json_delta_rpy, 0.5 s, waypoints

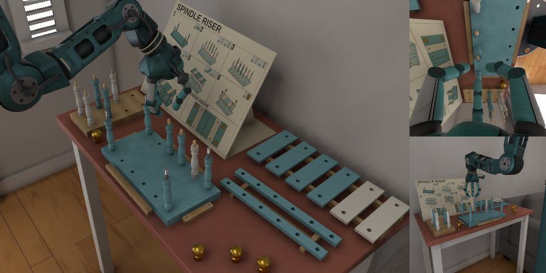R 452 -18 163, 1 -1 -100, -80 61 -2, 36, tips 0 -26 152, 22 13 152, -23 13 152. Base. Camera -78 -726 763, 54 57 -62, 74 -68 1

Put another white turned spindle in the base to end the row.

{"arm": {"position": {"x": 23.0, "y": 198.3, "z": 21.1}, "rotation": {"roll": 0.4, "pitch": 0.7, "yaw": 5.1}, "grip": 0.25, "thumb": {"thumb_x": 0.0, "thumb_y": -1.0, "thumb_z": 0.0}, "index": {"index_x": 0.4, "index_y": 0.1, "index_z": 0.0}, "middle": {"middle_x": -0.3, "middle_y": 0.6, "middle_z": 0.0}}}
